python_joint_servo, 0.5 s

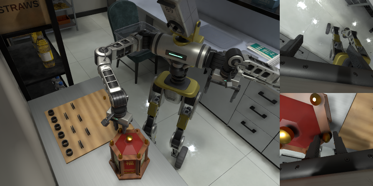R joints 93 19 -97 71 -85 85 50, 530 -87 204, 0 1 -100, 4 -100 -1, 33. L joints 111 81 -70 143 126 -110 69, 220 271 354, 0 0 -100, 0 -100 0, 110. Torso joints 469. Base. Camera 1013 260 1010, -64 -33 -69, -48 88 3
right.servo_j([1.627, 0.336, -1.699, 1.248, -1.480, 1.481, 0.865])
right.gripper.move(0.033)
left.servo_j([1.929, 1.411, -1.223, 2.487, 2.192, -1.926, 1.203])
left.gripper.move(0.110)
torso.move(0.469)
base.move(0.000, 0.000, 0.000)

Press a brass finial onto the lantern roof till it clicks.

right.servo_j([1.658, 0.337, -1.684, 1.247, -1.461, 1.514, 0.864])
